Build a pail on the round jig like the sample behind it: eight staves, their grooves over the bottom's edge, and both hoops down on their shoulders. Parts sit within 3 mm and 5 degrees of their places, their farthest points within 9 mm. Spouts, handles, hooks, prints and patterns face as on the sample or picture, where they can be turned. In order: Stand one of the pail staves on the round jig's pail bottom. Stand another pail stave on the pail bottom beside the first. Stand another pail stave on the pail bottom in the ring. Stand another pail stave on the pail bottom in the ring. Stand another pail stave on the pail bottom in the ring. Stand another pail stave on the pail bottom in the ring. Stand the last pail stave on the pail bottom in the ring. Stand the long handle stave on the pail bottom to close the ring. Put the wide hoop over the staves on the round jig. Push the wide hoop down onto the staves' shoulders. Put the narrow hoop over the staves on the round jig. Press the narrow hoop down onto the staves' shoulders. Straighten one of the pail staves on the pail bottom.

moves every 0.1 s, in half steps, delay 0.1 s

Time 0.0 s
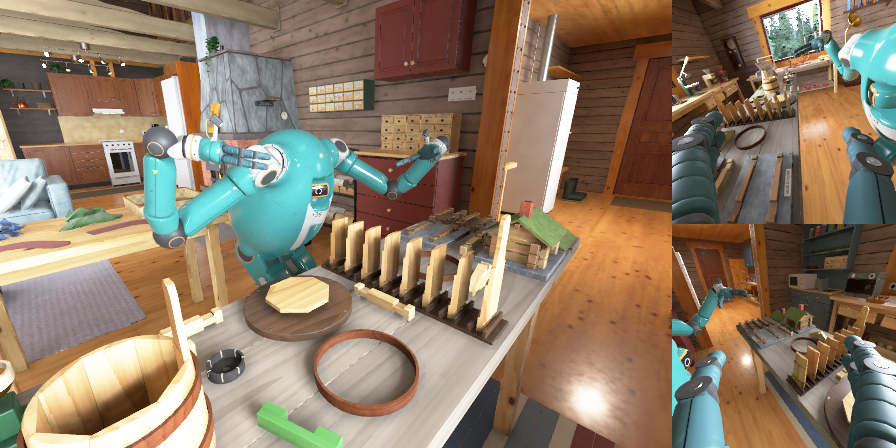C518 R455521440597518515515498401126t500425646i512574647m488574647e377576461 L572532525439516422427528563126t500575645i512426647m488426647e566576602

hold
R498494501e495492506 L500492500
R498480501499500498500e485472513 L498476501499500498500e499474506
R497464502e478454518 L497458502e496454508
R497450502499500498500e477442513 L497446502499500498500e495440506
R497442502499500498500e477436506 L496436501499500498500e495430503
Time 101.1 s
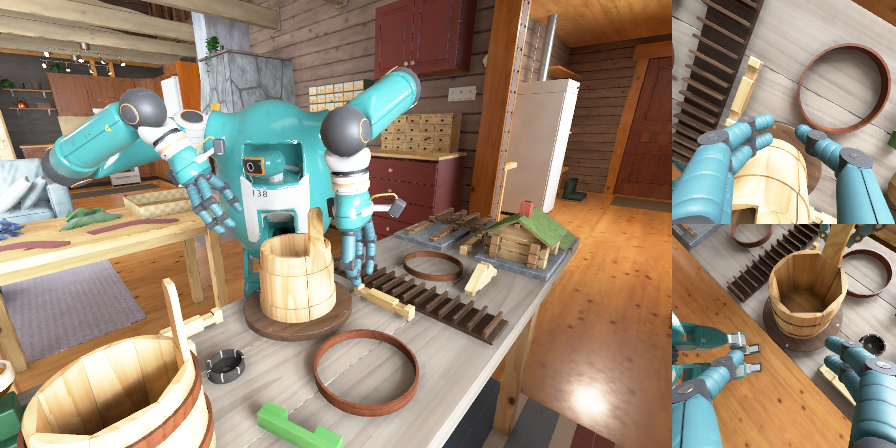C518 R446544396553585507505506400090t500446646i512552647m488553647e352521420 L511561367510599504466507406023t500521646i512481647m488480647e534484430

B503491511
B504487516
B505483521
B506479525
B508475529
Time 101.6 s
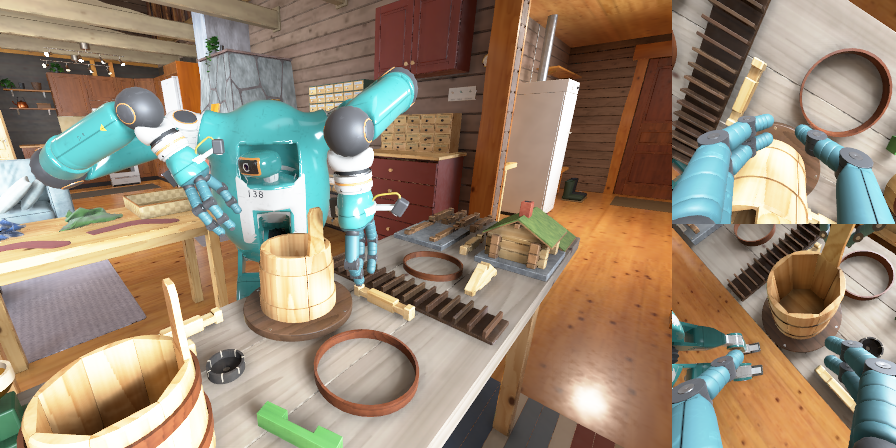C518 R447544393552585510510506401090t500446646i512552647m488553647e351521413 L513561368510599505470507405023t500521646i512481647m488480647e533484432

B509472533
B510469537
B510467540
B511466542
B512464544
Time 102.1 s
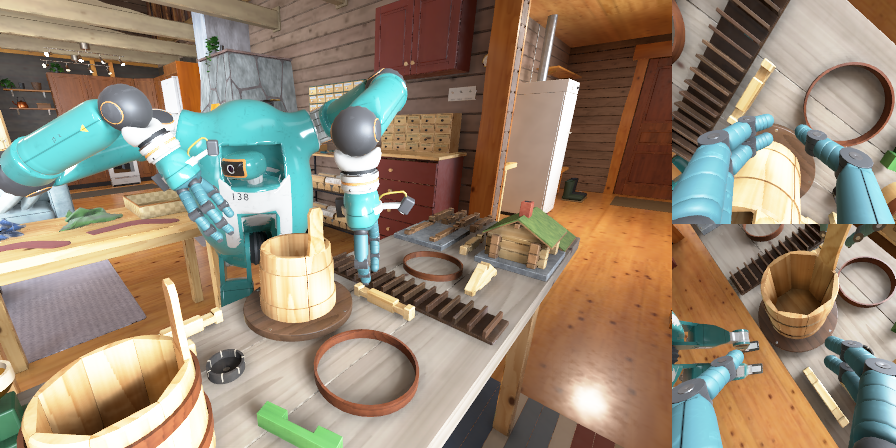C518 R446544386550585516522506403090t500446646i512552647m488553647e349521394 L515561370509599506483507402023t500521646i512481647m488480647e527484436

B512463545
B512462546
B512462546
B512462546
B512463545
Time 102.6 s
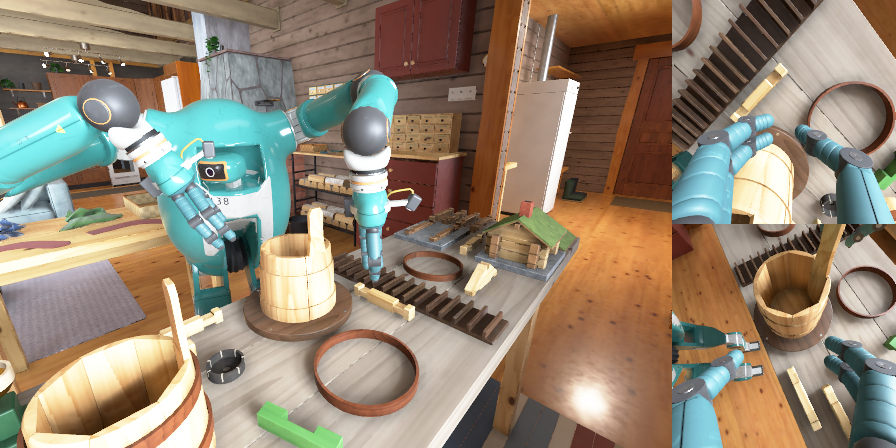C518 R448544377547585525538506408090t500446646i512552647m488553647e351521368 L518561372508599507500507400023t500521646i512481647m488480647e519484440

B512464544
B511466541
B510468539
B509470535
B508473532
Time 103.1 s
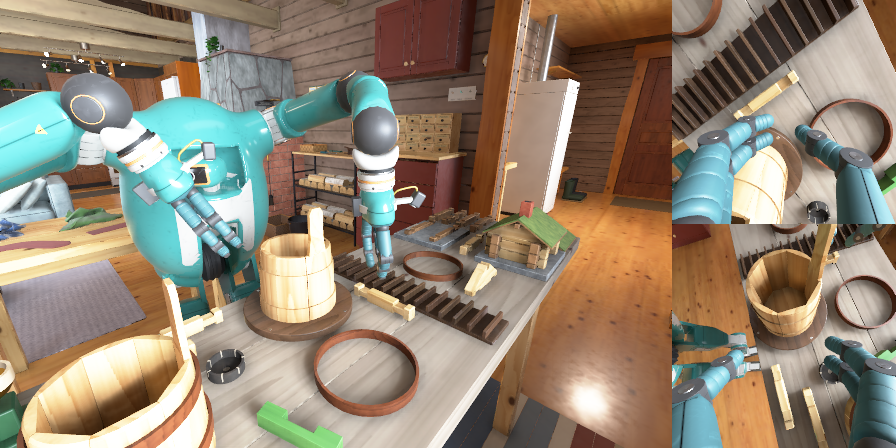C518 R451544369542585532552506415090t500446646i512552647m488553647e356521345 L521561375507599508515507401023t500521646i512481647m488480647e511484442

B507476529
B506480525
B505483520
B504487515
B503492510
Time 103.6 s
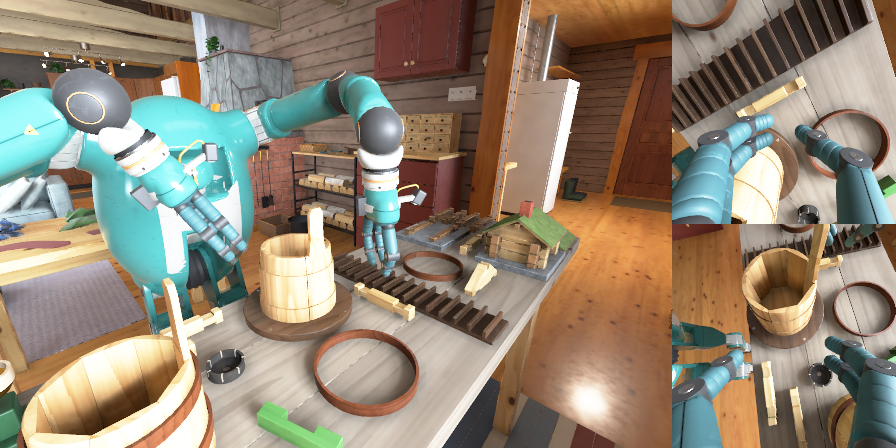C518 R453544364539585536561506421090t500446646i512552647m488553647e362521330 L522561378506599509525507404023t500521646i512481647m488480647e506484443

B501496505
hold
hold
hold
hold
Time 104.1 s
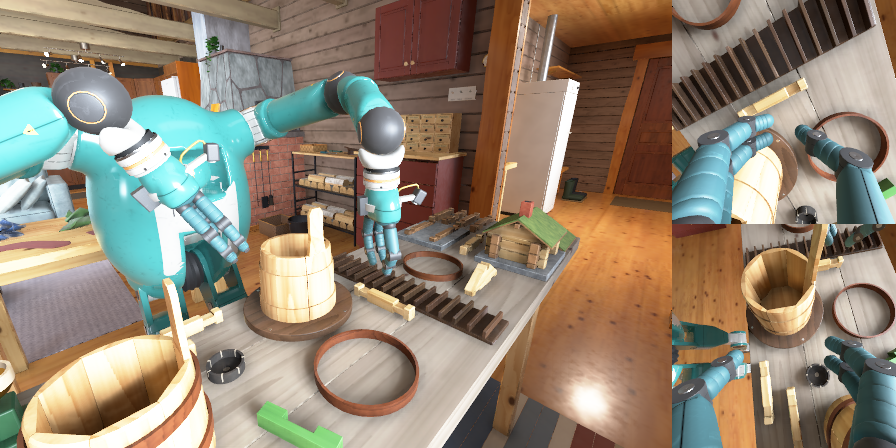C518 R454543363538585537562506422090t500446646i512552647m488553647e363521328 L523561378506599509527507404023t500521646i512481647m488480647e505484443

L499502498
L495506493498506501500
L490512485497512502500
L482524471495522503500
L474536459492530506500
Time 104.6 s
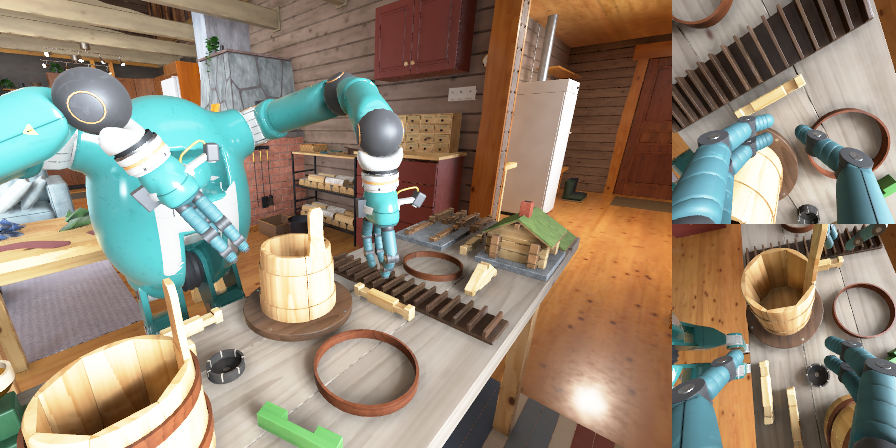C518 R454543363538585537562506422090t500446646i512552647m488553647e363521328 L522562377505600508523507403023t500521646i512481647m488480647e504485442

L471542454491534508500
L472538456491534508500
L478526469493524505500
L486516480497514502500
L495508489498508501500
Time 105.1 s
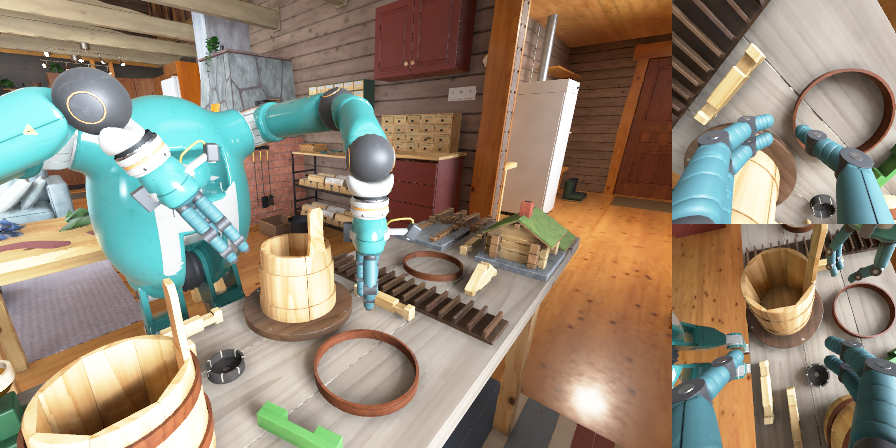C518 R454544363538585537562506422090t500446646i512552647m488553647e363521328 L515572366501600501496501400023t500521646i512481647m488480647e501494436

L497506495498504501500
hold
L500500500
hold
hold
L501508497
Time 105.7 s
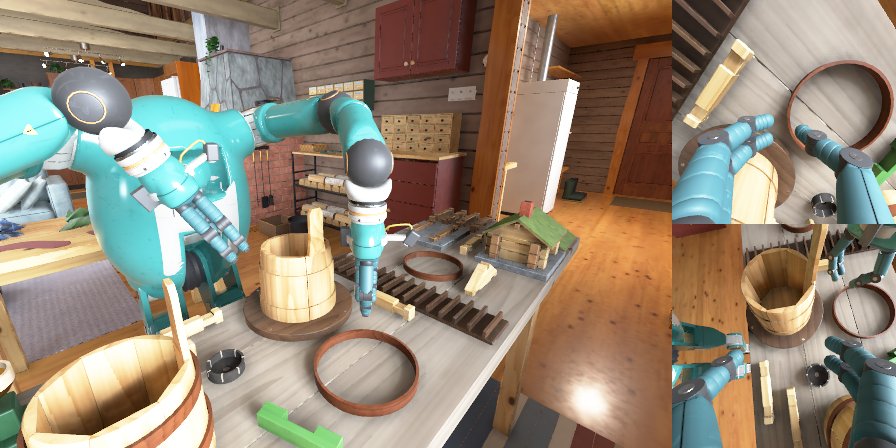C518 R454543363538585537562506422090t500446646i512552647m488553647e363521328 L514573364500600499492499400023t500521646i512481647m488480647e500495435

L501518494
L500532493
L500542490497500499500
L500544493
L501540497t500495500i500504500m500504500
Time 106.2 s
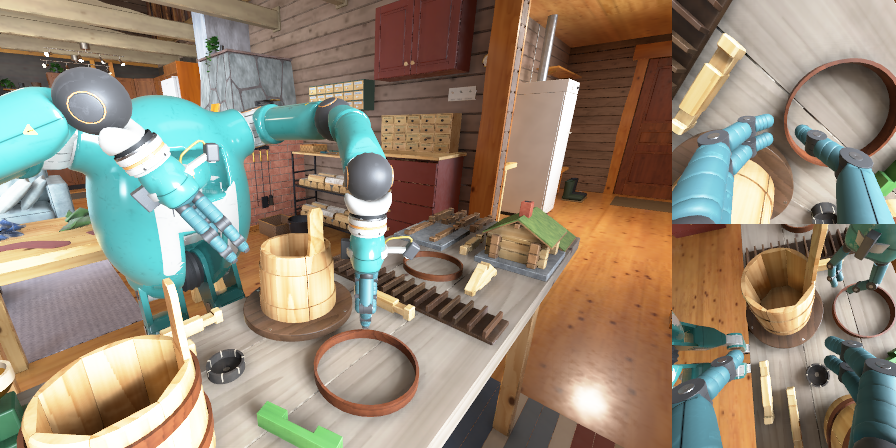C518 R454544363538585537562506422090t500446646i512552647m488553647e363521328 L514579363500600499492499400023t500521646i512481647m488480647e499500433

L500530500i500505500m500505500
L500518500t500494500i500505500m500505500
L500508500t500494500i500505500m500505500
Lt500495500i500505500m500505500
Lt500495500i500505500m500505500
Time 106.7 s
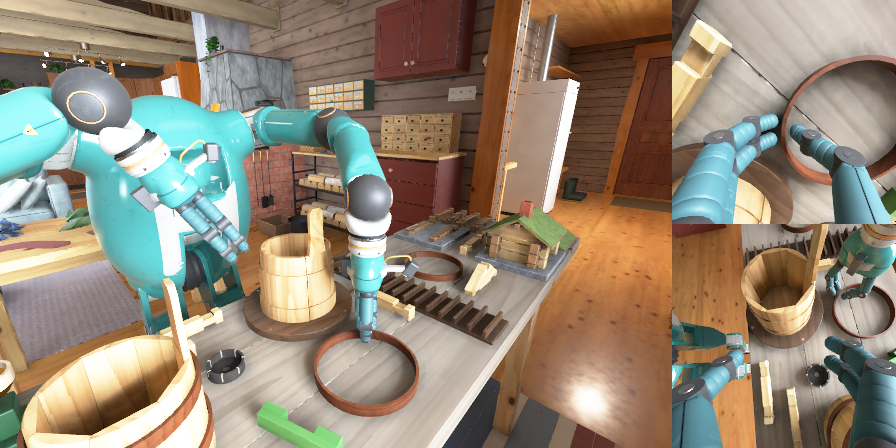C518 R454543363538585537562506422090t500446646i512552647m488553647e363521328 L515586362501600498492498400011t500514646i512486647m488486647e498504432

Lt500495500i500505500m500505500
Lt500495500i500505500m500505500
Lt500495500i500505500m500505500
Lt500494497i500505498m500504498
Lt500483490i500513493m500513493
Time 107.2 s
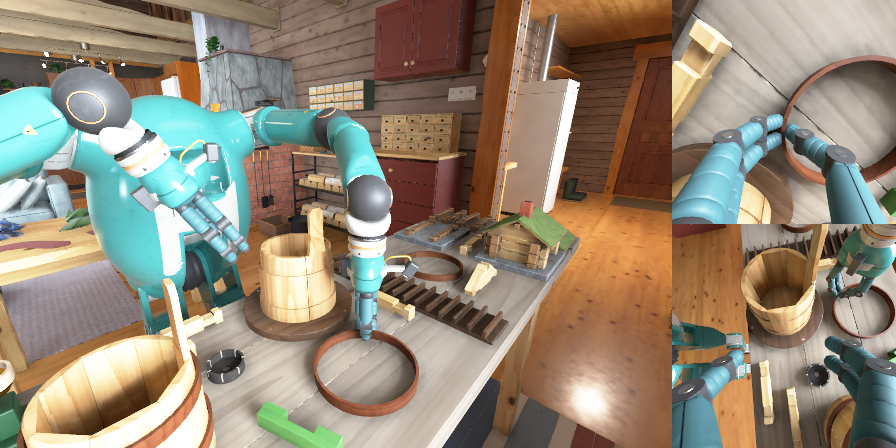C518 R454543363538585537562506422090t500446646i512552647m488553647e363521328 L515586362501600498492498400000t500508647i512492648m488492647e498504432

Lt500473482i500521488m500521488
Lt500471480i500523487m500523487
L500498500t500472481
L500484500
L502466499t500473482
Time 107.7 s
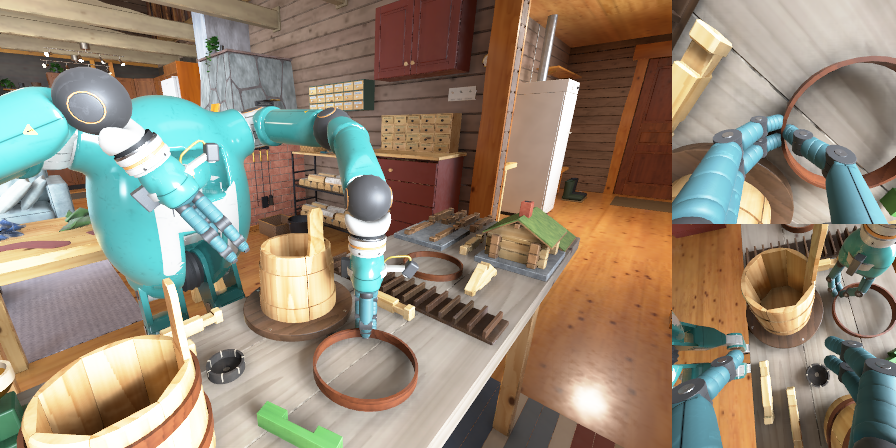C518 R454544363538585537562506422090t500446646i512552647m488553647e363521328 L515586362501600498492499400000t500506645i512493646m488493646e498504432

L502440499
L500420500
L498404501500502500500
L499402503
L499400503
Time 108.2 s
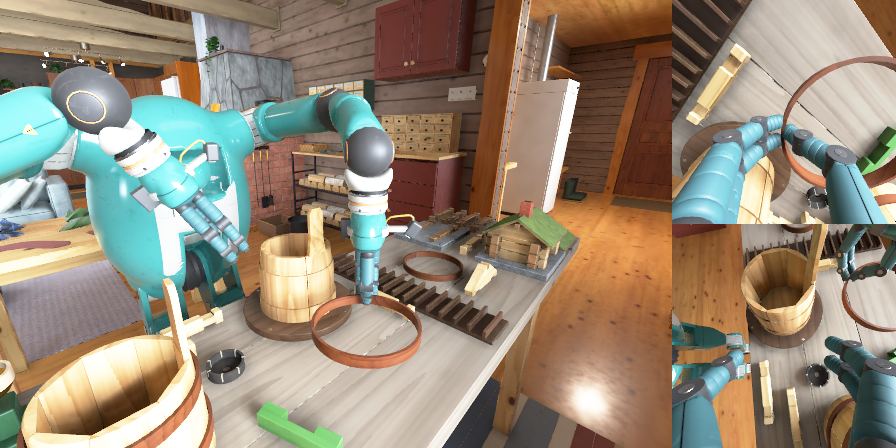C518 R454543363538585537562506422090t500446646i512552647m488553647e363521328 L514566362501600498491498400000t500506645i512493646m488493646e500494434

L499398503501502502500
L499398503
L499398503
L499398503e482448503
L499406503500502500500
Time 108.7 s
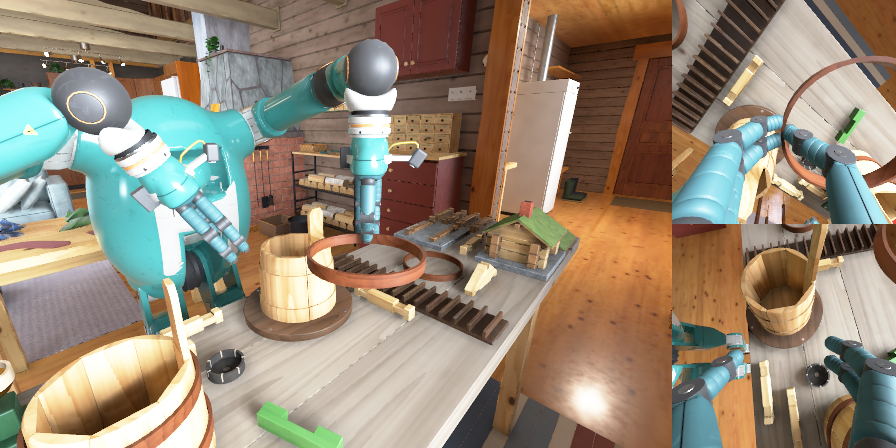C518 R454544363538585537562506422090t500446646i512552647m488553647e363521328 L514538363500600498490498401000t500506645i512493646m488493646e498481437

L499430503
L499458503
L501480502
L500488500
hold
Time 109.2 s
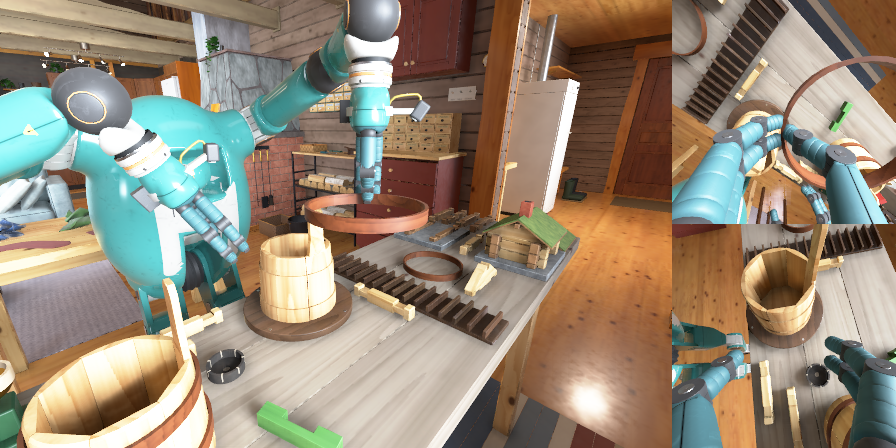C518 R454544363538585537562506422090t500446646i512552647m488553647e363521327 L514525364499600498489498401000t500506645i512493646m488493646e495473437

hold
L500500500
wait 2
L497500507500504500500
L496500515500508500500
L493500529500516500500
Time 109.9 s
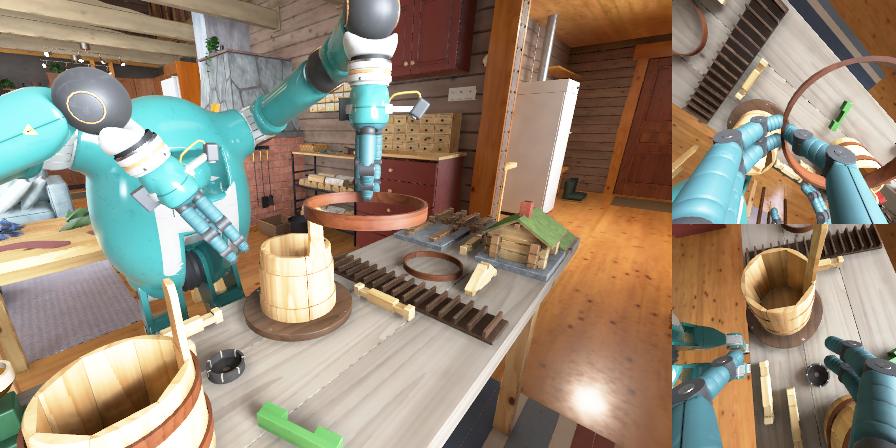C518 R454544363538585537562506422090t500446646i512552647m488553647e363521327 L513524364499600498488498401000t500506645i512493646m488493646e495472437

L490502541500524500500
L487502551500530500500
L483502553500532500500
L482500554500532500500
L483500553500532500500
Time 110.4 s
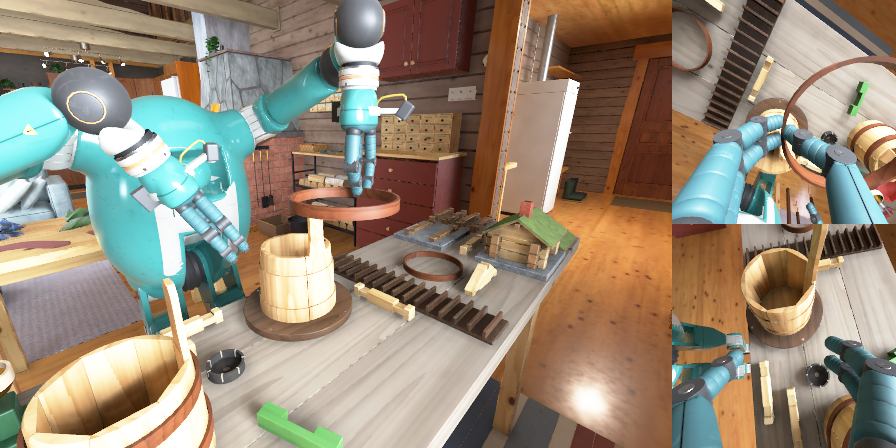C518 R454543363538585537562506422090t500446646i512552647m488553647e363521327 L510525375500600498467498406000t500506645i512493646m488493646e503468450

L484502550501532502500
L481504550501532502500
L478506549501534502500
L477512550500532500500e514494544
L474532547500524500500e513500540
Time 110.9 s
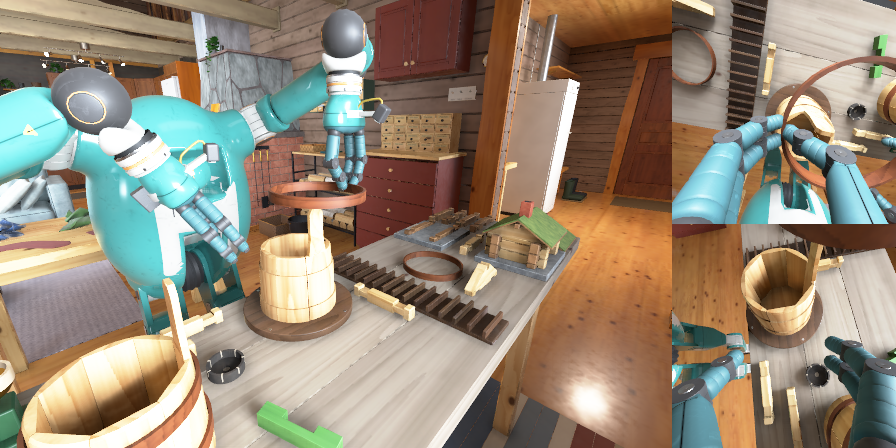C518 R454544363538585537562506422090t500446646i512552647m488553647e363521327 L504526389499600498440498420000t500506645i512493646m488493646e509467463

L471552542500516500500e514510531
L473568535501510502500t500473483i500524487e516522520
R504502502 L478572528e512522511
R516508513 L483564517
R533516526 L490550510
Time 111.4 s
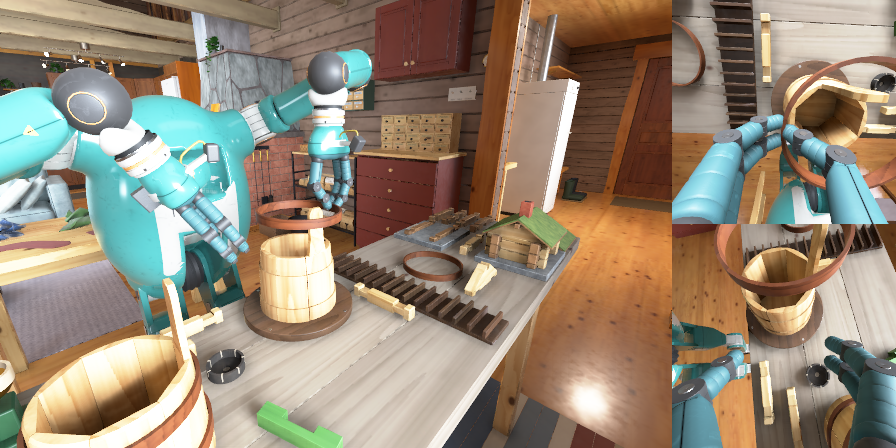C518 R454544363538585537562506422090t500446646i512552647m488553647e363521328 L497540399499600499429499430000t500506645i512493646m488493646e512469471

R538522530 L495534506
R534516525498498501500 L499518503
R523512516 L500510500
R511506509
R505504504 L498502501
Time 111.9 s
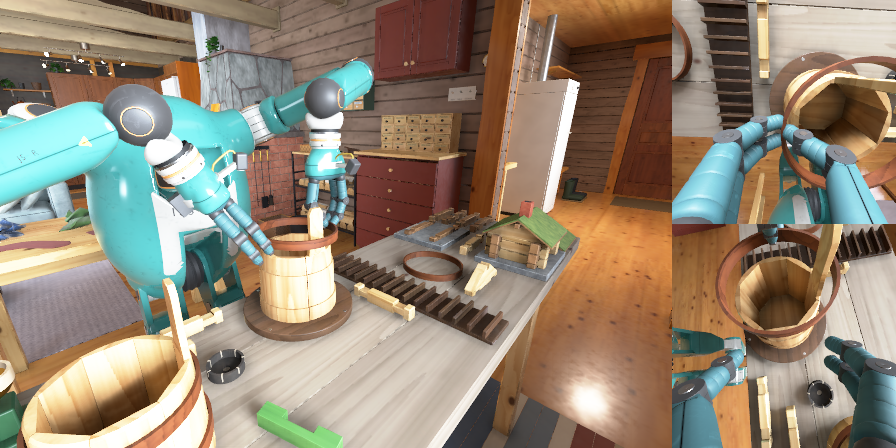C518 R462548369537585537563506423090t500446646i512553647m488553647e372523330 L496548400499600499429498429000t500506645i512493646m488493646e514473471

hold
R501500502 L500500500
hold
hold
hold
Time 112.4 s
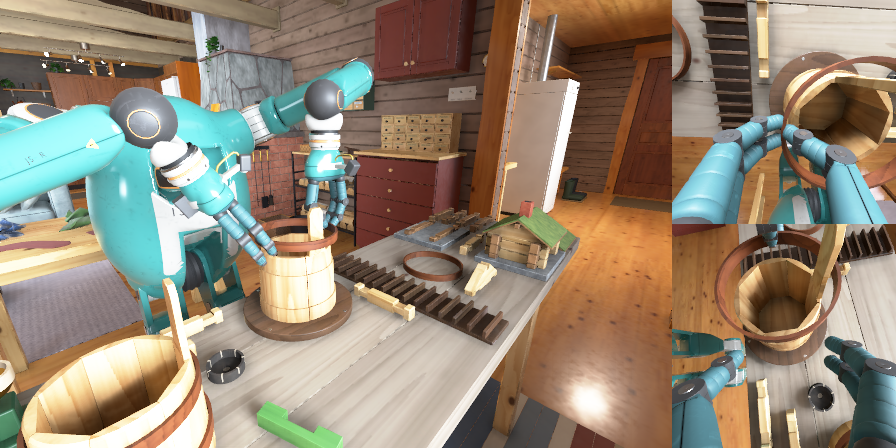C518 R463548370537585537563506423090t500446646i512552647m488553647e372524330 L496549400499600499429499429000t500506645i512493646m488493646e514473471

R508498512498504504500
R518498522495506506500
R518498526496504505500
R515500521
R510500518
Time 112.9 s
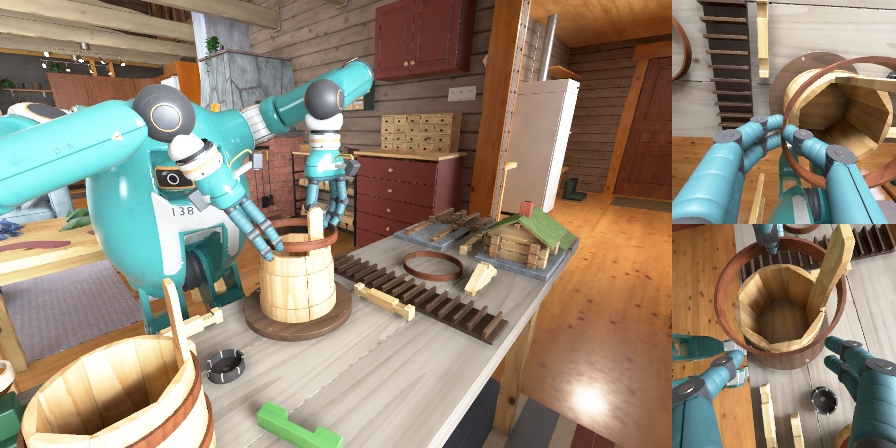C518 R466548374536587534560506421090t500446646i512553647m488553647e377522331 L496548400499600499429499429000t500506645i512493646m488493646e514473471

R507500517 L498500497t500479488i500518490m500518491
Ri500498500 L490500490t500493496i500507497m500506497
Ri500495500 L483498483t500501500i500499500m500499500
R502500506i500493501 L483496483493500505500t500503500i500499500m500499500
Rt500506500i500495501m500497500 L486494487490500510500t500502501i500502499m500503499
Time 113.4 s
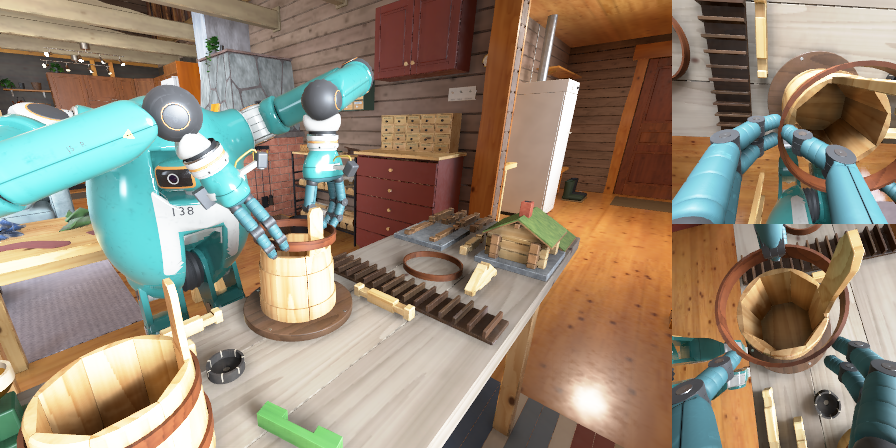C518 R466548376536587533560506420096t500443646i512559646m488553647e380522331 L495549399499600499429499429001t500505644i512487648m488486648e513473469

Rt500511501i500491502m500493501 L490494492489500512500t500503501i500504498m500505498
Rt500517500i500486502m500489500 L492494491489502512500t500506500i500503497m500504497
Rt500520500i500480502m500488500 L492496491487502514500t500515501i500495497m500496497
Rt500517500 L490496492486500512500t500506500i500504496m500505496
Rt500511500i500484502m500498500 L490494492488500511500t500510501i500499497m500499497
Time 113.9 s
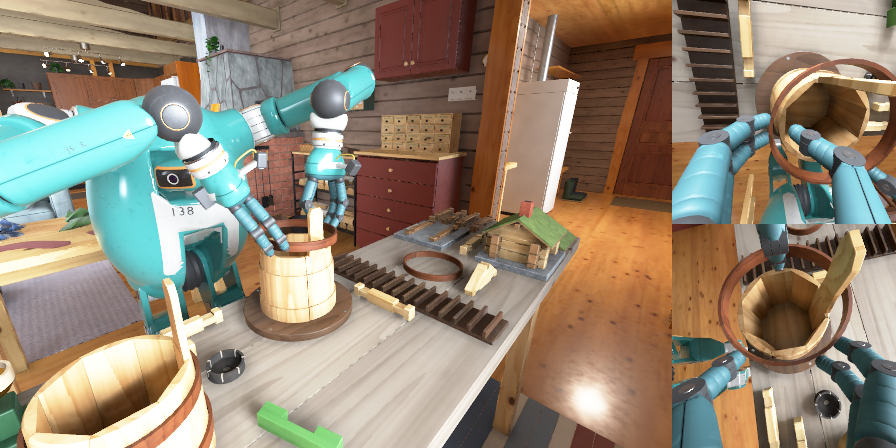C518 R466548376536587533560506420083t500451646i512560646m488542647e379522331 L494548398490599490430485430024t500517645i512476648m488476648e515475474

Rt500504500i500489501m500504500 L490492492489500512500t500506500i500503497m500503497
Rt500501500i500493501m500507500 L490494492487502514500t500511500i500499497m500499497
Rt500499500i500495501m500507500 L494494495487500514500t500507500i500503497m500503497
R502500503t500498500i500496501m500506500 L493494497487500514500t500509500i500500498m500501498
R500500500t500497500i500497501m500504500 L493494497489500512500
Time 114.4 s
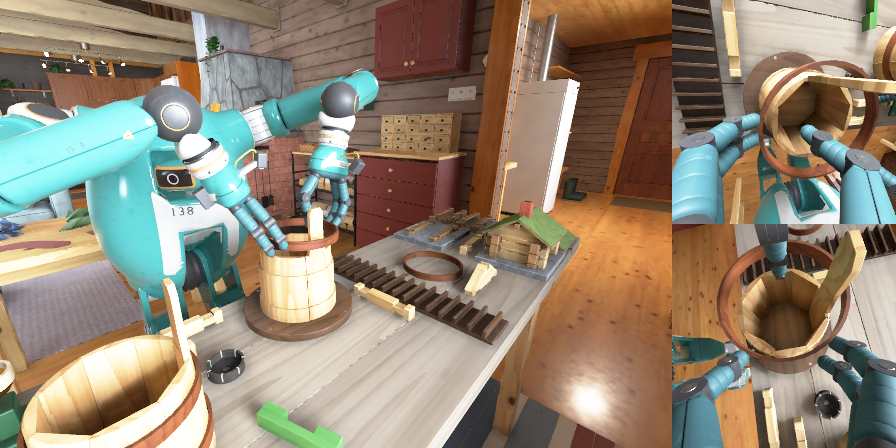C518 R466548377536587533560506420082t500452646i512556647m488546647e380522332 L493547397480596480432472432044t500528646i512467646m488466646e517478480

R499500496i500498500m500503500 L495496496493502507500t500504500
R500500490t500498500i500499500m500503500 Li500504500m500505500
R500506493502500496500 L493500497499500498500m500506500
R496514498504500495500t500501500i500498500m500499500 L492504498502500496500i500504500
R496524501504500495500t500501500m500499500 L492514498502500496500i500504500m500505500
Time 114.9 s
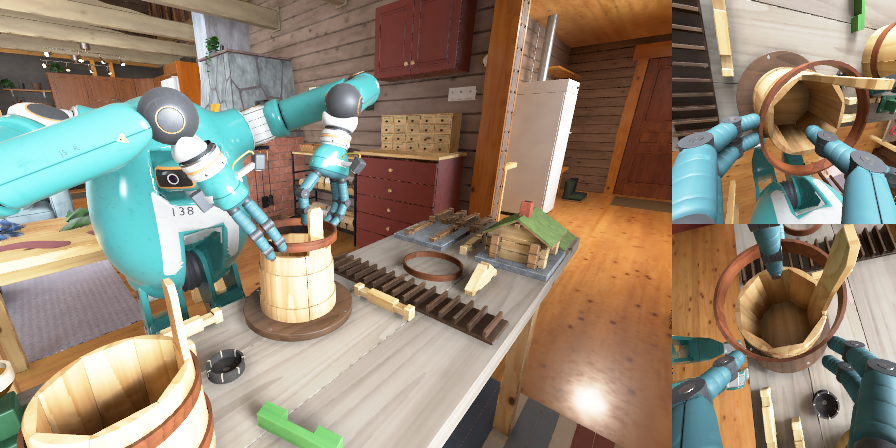C518 R466549375537586534561506421088t500448646i512555647m488551647e378523331 L492546397478595477433468433049t500533646i512467645m488466645e518479482

R498528501504500495500 L494524499502500496500
R499532503 L496530501i500504501e500504490
R501532502 L497530499m500505501e502506492
R501526502 L496524498e503510493
R501516502i500499500 L496516498e502506496
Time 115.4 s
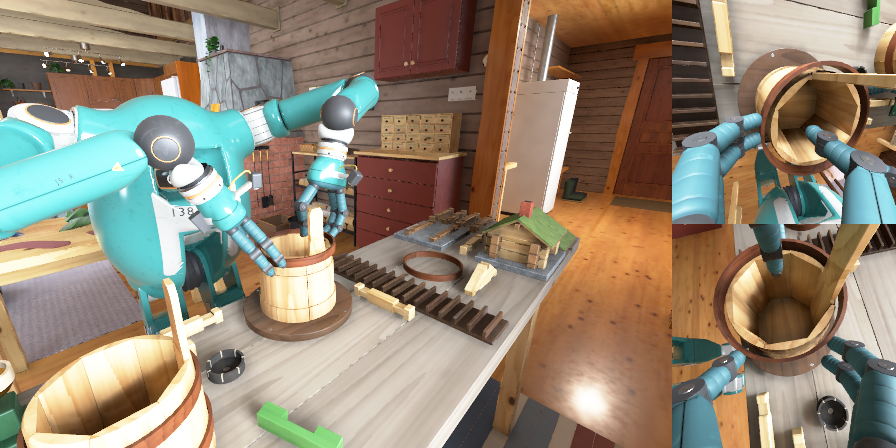C518 R465557375538585536561506421087t500448646i512555647m488550647e375528332 L492553397480596479432471433047t500533646i512468647m488468646e518480480

L496508498
R501504502
hold
hold
R504504502 L499504498499500503500
R506508501 L499508498
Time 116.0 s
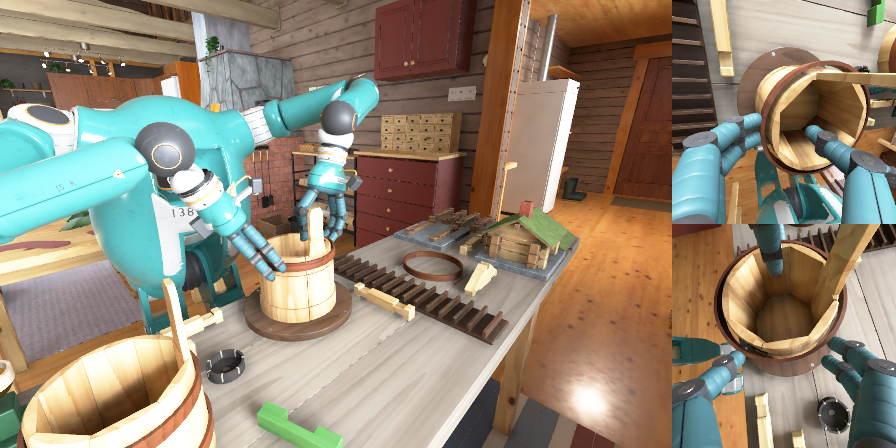C518 R465558375539585536561506421087t500448646i512555647m488550647e374530332 L492555397480596479432471433048t500533646i512468647m488468647e518480479

R506512501499500503500 L499512498
R503514501 L496514498498500501500m500505499
R501514502500502500500 L496516498
R501516502 L496516498
R503512501 L496512498
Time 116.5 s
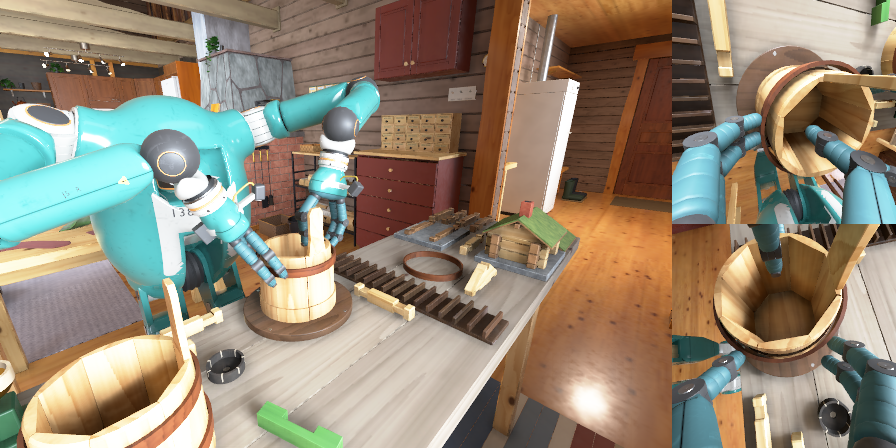C518 R465561375537586536561506421087t500448646i512555647m488550647e375531332 L492558397479595478432470433047t500533646i512468647m488468647e518482479

R504508502 Lm500504499
L497504499
hold
hold
Lm500503499
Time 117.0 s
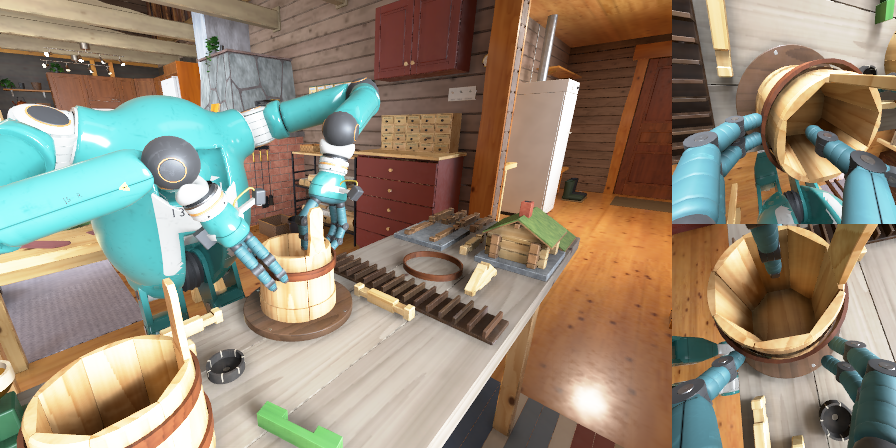C518 R466563375538586535561506421088t500447646i512556646m488550647e374532332 L492560397479595478432470433047t500533646i512469647m488469646e519483479

hold
Lm500503500
hold
R502500499 Lm500503500
R501500497 L499500498
R499500496 L500500500
R499500496 L501502502i500502499m500502500
R495500493 L505502504
R493500493t500499500m500502500 L507500507t500504500i500497500m500497501
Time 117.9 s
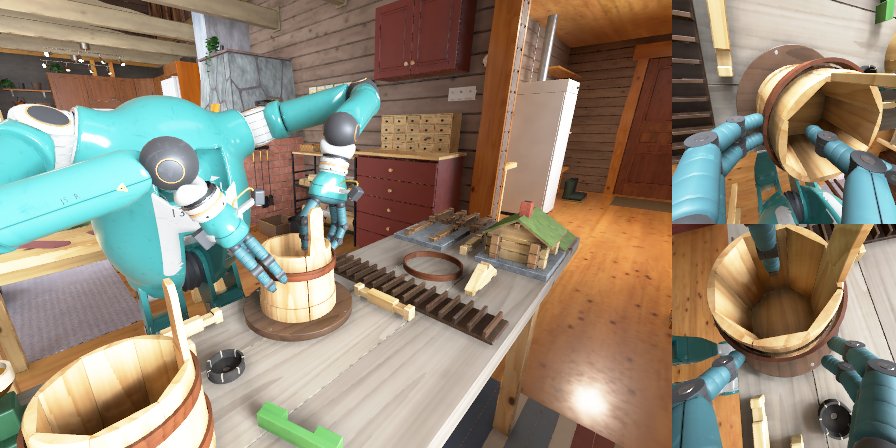C518 R465563374538585536561506421088t500448646i512555646m488550647e374532332 L492560397479595478432470433046t500533646i512470646m488470646e519483479

R494496492502496499500 L506492505498502501500t500512500i500486501m500486501
R497494492503494498500t500498500i500499500m500503500 L502484503497506499500t500520500i500478501m500478500
R499496496502496499500 L503472501495512496500t500517500i500481500m500481500
Rt500499500 L502462503492518496500
R500500500 L503462505489526495500
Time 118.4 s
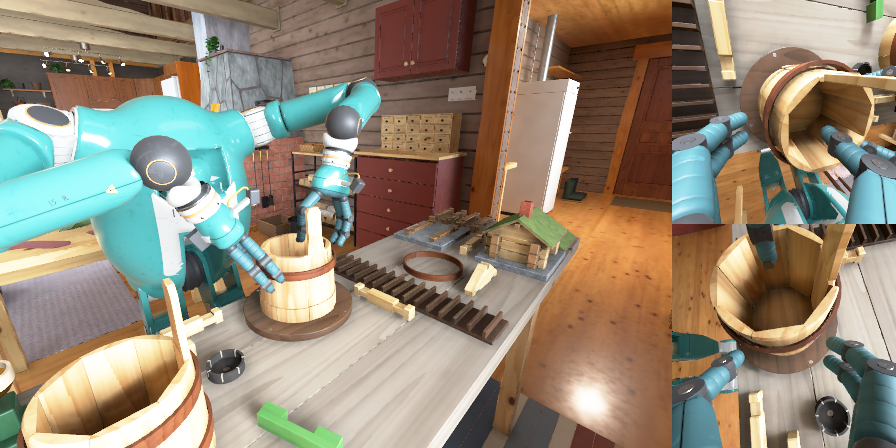C518 R464562373538585538563507423089t500447646i512554647m488553647e372532332 L493555398479595477428469438084t500551646i512450647m488450647e519482482

R500500500 L503472505487532495500
L503486505485536493500
L503496505485536493500i500499500
L506500505485534493500e501504519
L506500505484534494500e501504519
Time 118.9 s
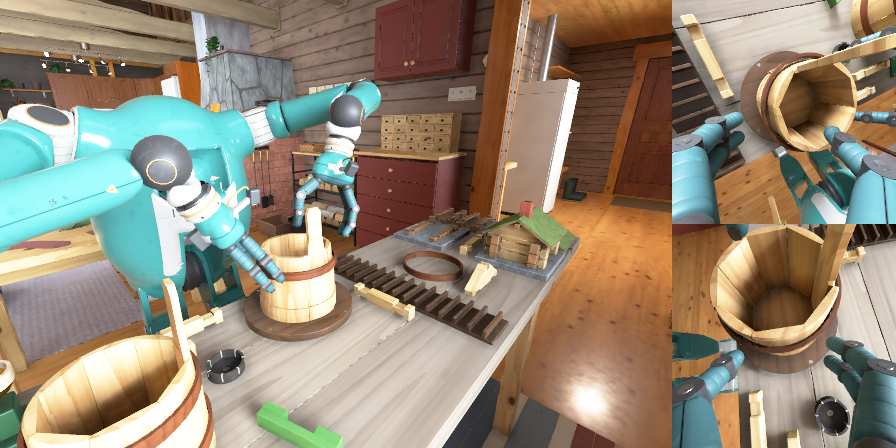C518 R464562373538585538563507422090t500446646i512554647m488553647e372532332 L494550400477593472411468467089t500553646i512447647m488447647e519482488

L505500507484536494500
L505504507485536493500
L505500504485534493500
L503500505485534493500
L505500507485536493500
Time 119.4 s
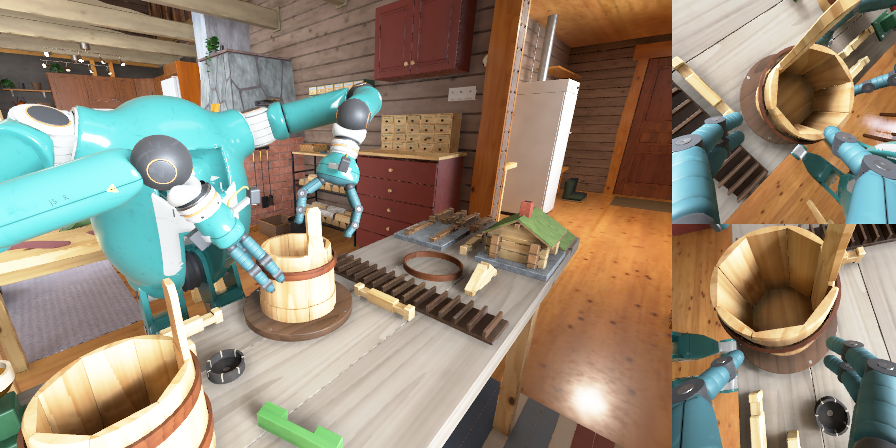C518 R464562373538585538563507422090t500446646i512554647m488553647e372532332 L496550401473590467404472501089t500554646i512447647m488447647e520485492

L505500507485536493500
L505500504485534493500
L505500504485534493500
L506500505485534493500
L505502507484536494500
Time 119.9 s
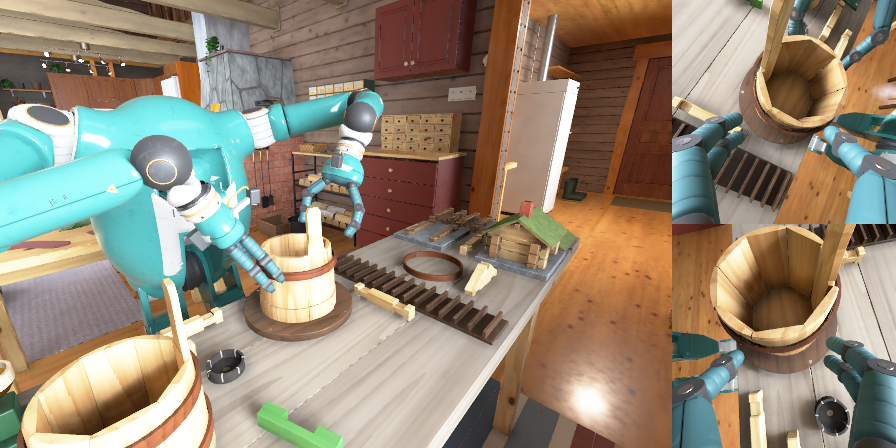C518 R464562373538585538563507422090t500446646i512554647m488553647e372532332 L497550403468588465408481536089t500554646i512447647m488447647e520488496

L503510505484534494500e500508507
L501518502485532493500
L500528500491522494500
L498538497496512498500
L498538497497508499500
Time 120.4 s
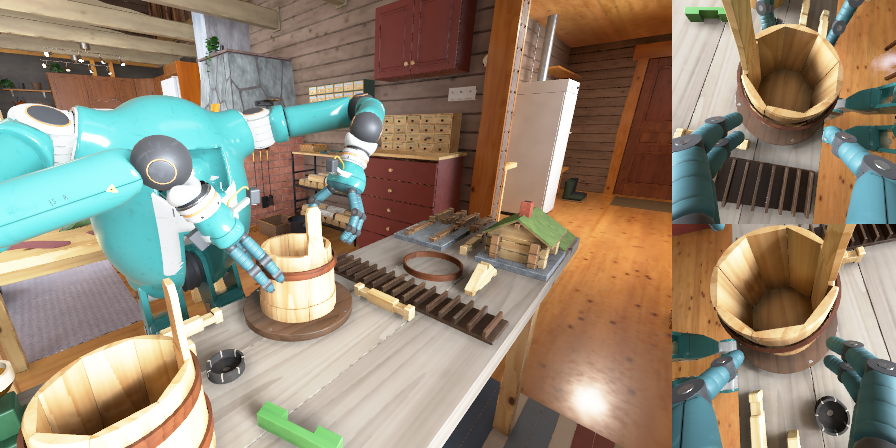C518 R464562373538585538563507422090t500446646i512554647m488553647e372531332 L497555403464586464420492560089t500554646i512447647m488447647e520491497

L499534498497506499500
L497524499497504499500
L497516499
L499508498
hold
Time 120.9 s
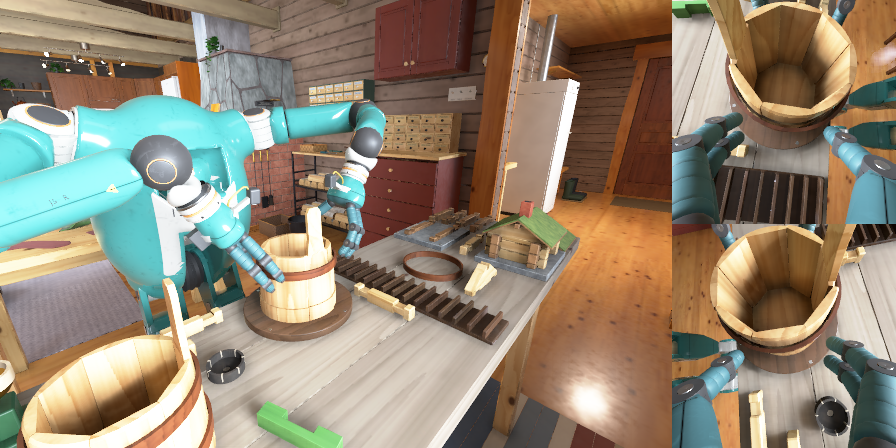C518 R464562373538585538563507422090t500446646i512554647m488553647e372531332 L497562403463585464423493563089t500554646i512447647m488447647e521496496

hold
hold
R503504505499500498500 L497504499498500497500
R507506510498500494500 L495506496494500495500
R508506512 L494506495
R507502507 L494502495
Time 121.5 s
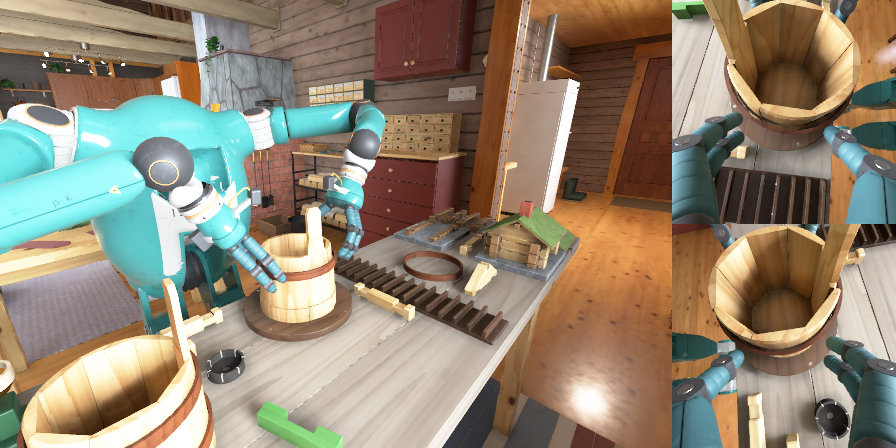C518 R465563374539584537563505422090t500446646i512554647m488553647e372532332 L496563402464585462423496563089t500554646i512447647m488447647e521496496

R506500505 L492500496
R507500507 L493500493
R508500509 L490500492
R510498510500500500500i500498500 L489500491
R510498515501500502500 L485500489
